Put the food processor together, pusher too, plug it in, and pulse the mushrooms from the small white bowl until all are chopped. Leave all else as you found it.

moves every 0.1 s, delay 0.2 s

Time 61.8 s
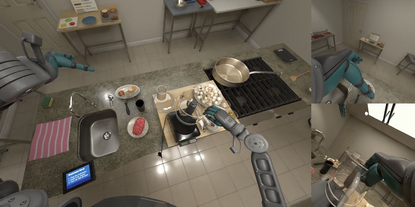C566 R571642289466582546451443565002t514542621i520560624m504558625r487566621e605627167 L429576324542572555583494444096t515512623i521394624m504394625r487393622e356574242

R501505476502496501500
R501502487501498501500
hold
hold
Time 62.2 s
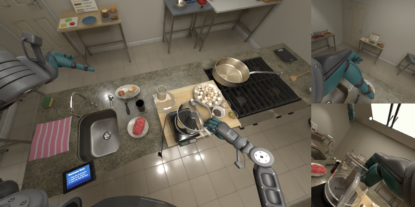C566 R571646276462582543446442561002t514542621i520560624m504558625r487566621e599625154 L429576324542572555583494444096t515512623i521394624m504394625r487393622e356574242

R501498500502500502500
hold
hold
hold
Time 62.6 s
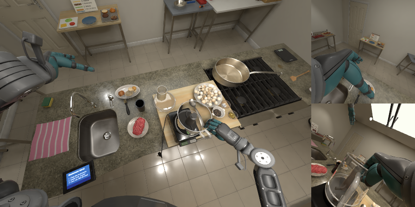C566 R571646275461581543446442561002t514542621i520560624m504558625r487566621e598625153 L429576324542572555583494444096t515512623i521394624m504394625r487393622e356574242

R500499501502500502500
hold
R500498500
hold
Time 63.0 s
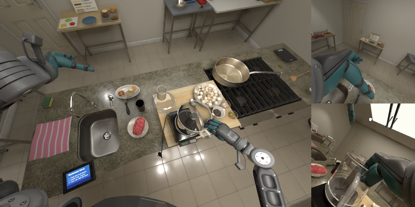C566 R571646275461581544446441560002t514542621i520560624m504558625r487566621e598625153 L429576324542572555583494444096t515512623i521394624m504394625r487393622e356574242

hold
hold
R497506501504500503500
R494514502506500505500
R493515501505500505500
